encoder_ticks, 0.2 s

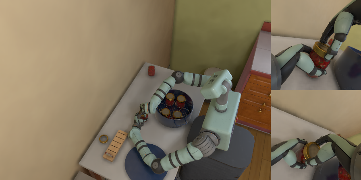R joints 109 14 -92 72 112 -116 164, 542 49 933, 1 0 -100, 71 -70 0, 60, tips 13 5 105, 19 77 106, 3 78 105. L joints 49 42 -45 79 140 -47 12, 540 47 881, -39 -86 -33, -91 41 0, 60, tips 13 -5 104, 17 -77 106, 3 -78 105. Torso joints 217. Base. Camera 105 937 2345, 32 -57 -76, -90 -44 -4
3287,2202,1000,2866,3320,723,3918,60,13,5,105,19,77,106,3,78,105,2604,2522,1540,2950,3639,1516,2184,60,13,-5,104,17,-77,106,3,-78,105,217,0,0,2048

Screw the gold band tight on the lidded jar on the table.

3284,2213,1006,2884,3300,733,3894,62,13,4,105,19,77,106,3,80,105,2604,2522,1540,2950,3638,1517,2185,45,14,-30,102,17,-64,106,3,-68,104,217,0,0,2048
